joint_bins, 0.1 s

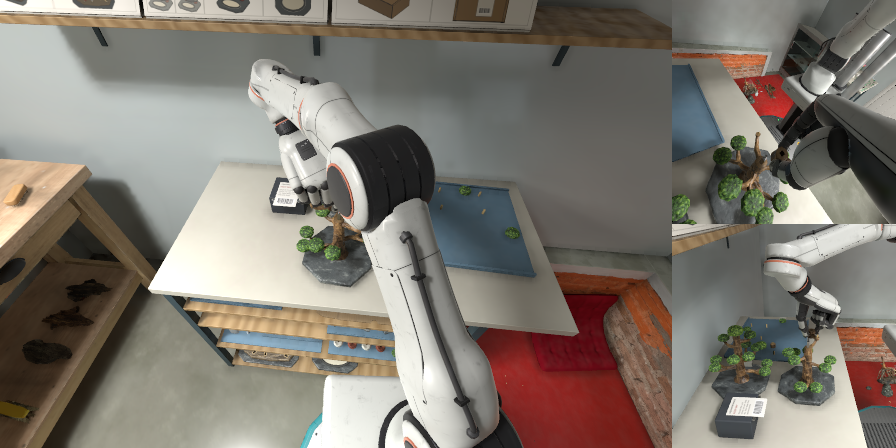R joints -28 38 66 -72 151 120, 553 189 253, 7 -17 -98, -88 -48 1, 7, tips 23 48 177, 22 88 178, 10 64 89, -14 61 79, -31 59 72. Torso joints 573. Base. Camera 20 161 786, 65 2 -76, 3 -100 0

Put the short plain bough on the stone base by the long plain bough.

128 128 128 128 128 128 0 128 128 128 128 128 128 128 128 128 128 128 128 128 128 128 128 128 128 128
